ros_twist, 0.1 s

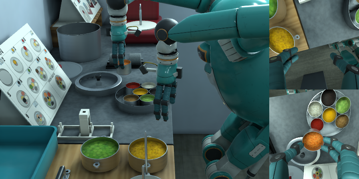R 484 103 957, -1 0 -100, 7 100 0, 48, tips 0 -36 145, 12 32 147, -12 26 146. L 313 412 933, 0 0 -100, -31 -95 0, 88, tips 0 53 146, 12 -52 147, -12 -52 147. Base. Camera 327 1370 1463, 8 -89 -44, -100 -7 -3

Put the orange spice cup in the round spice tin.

right_twist: {linear: {x: -0.011, y: 0.179, z: -0.060}, angular: {x: 0.04, y: 0.01, z: -0.14}}
right_gripper: {position: 0.033}
right_thumb: {thumb_x: 0.000, thumb_y: 0.000, thumb_z: 0.000}
right_index: {index_x: 0.000, index_y: 0.000, index_z: 0.000}
right_middle: {middle_x: 0.000, middle_y: 0.000, middle_z: 0.000}
left_twist: {linear: {x: 0.000, y: 0.000, z: 0.000}, angular: {x: 0.00, y: 0.00, z: 0.00}}
left_gripper: {position: 0.088}
left_thumb: {thumb_x: 0.000, thumb_y: 0.000, thumb_z: 0.000}
left_index: {index_x: 0.000, index_y: 0.000, index_z: 0.000}
left_middle: {middle_x: 0.000, middle_y: 0.000, middle_z: 0.000}
cmd_vel: {linear: {x: 0.000, y: 0.000}, angular: {z: 0.00}}
